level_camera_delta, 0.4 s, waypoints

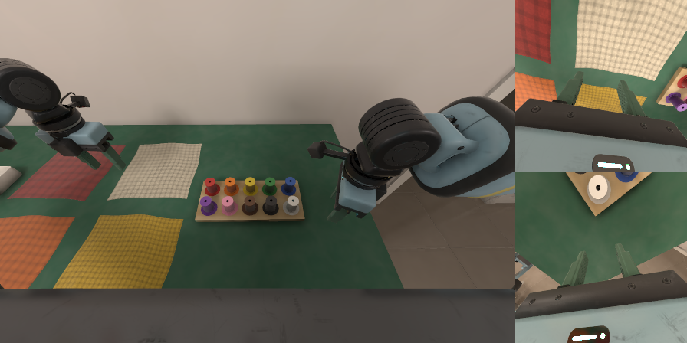R 177 356 178, -1 100 1, 37 0 93, 48. L -400 348 297, -1 100 0, 100 1 -3, 59. Base. Head 0 52. Camera 479, 0 79 62, 100 0 0

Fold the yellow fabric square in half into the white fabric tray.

R500499499 L500500500 B491544500 E503500
